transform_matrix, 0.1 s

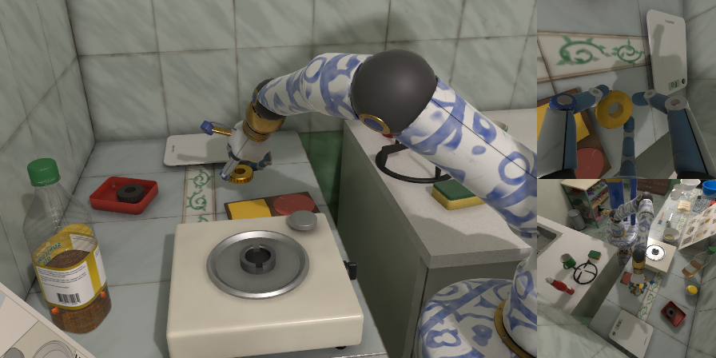R 691 166 48, 62 -2 -79, 35 -89 30, 45, tips 0 -36 147, 15 9 141, -30 22 146. Camera -135 630 552, 72 -48 -50, -56 -83 -1
matrix: 0.704 0.354 0.616 0.691 0.464 -0.886 -0.021 0.166 0.538 0.300 -0.788 0.048; gripper: 0.045; thumb: 0.000 -0.036 0.147; index: 0.015 0.009 0.141; middle: -0.030 0.022 0.146

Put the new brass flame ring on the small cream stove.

matrix: 0.622 0.498 0.604 0.652 0.574 -0.815 0.080 0.187 0.532 0.297 -0.793 0.063; gripper: 0.030; thumb: 0.000 -0.021 0.143; middle: -0.018 0.002 0.140
